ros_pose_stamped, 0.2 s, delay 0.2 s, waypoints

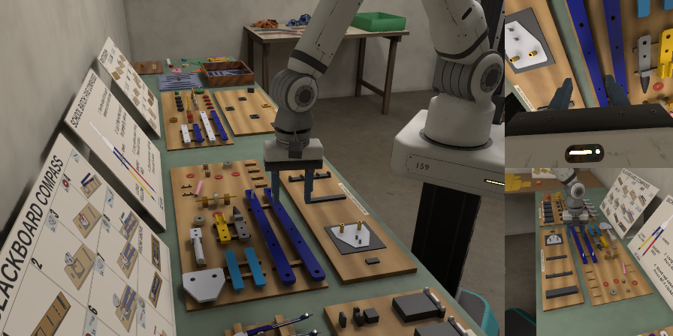R 475 -227 70, 0 1 -100, 60 -80 -1, 53. Base. Camera 1147 132 511, -74 -50 -44, -55 83 -1
pose: {position: {x: 0.4747, y: -0.2267, z: 0.0700}, orientation: {x: -0.949, y: -0.315, z: -0.003, w: 0.005}}
gripper: {position: 0.0530}
base: {forward: 0.0000, left: 0.0000, turn_left: 0.000}

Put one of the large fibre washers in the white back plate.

pose: {position: {x: 0.5044, y: -0.3242, z: 0.0697}, orientation: {x: -0.960, y: -0.282, z: -0.001, w: 0.001}}
